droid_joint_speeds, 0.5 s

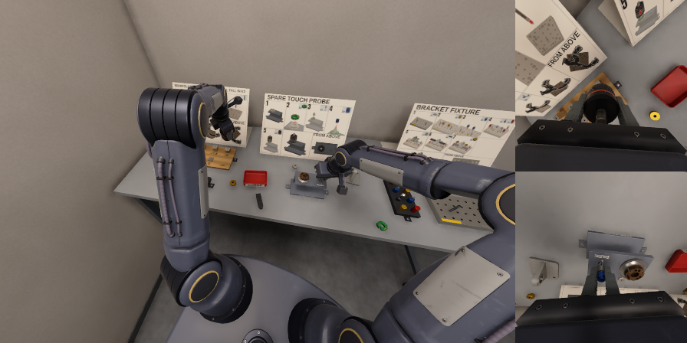R joints -9 36 14 96 -40 41 21, 537 -61 109, 31 14 -94, -41 91 0, 13. L joints -18 31 -46 79 4 49 122, 575 389 181, 33 13 -94, -53 -80 -29, 52. Torso joints 517. Base. Camera 45 29 666, 59 23 -77, 37 -93 0

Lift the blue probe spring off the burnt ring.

[0.04, 0.04, 0.03, 0.02, -0.07, -0.03, 0.06, 1.00, 0.00, 0.00, 0.00, 0.00, 0.00, 0.00, 0.00, 0.62, 0.001, 0.000, 0.000, 0.000]
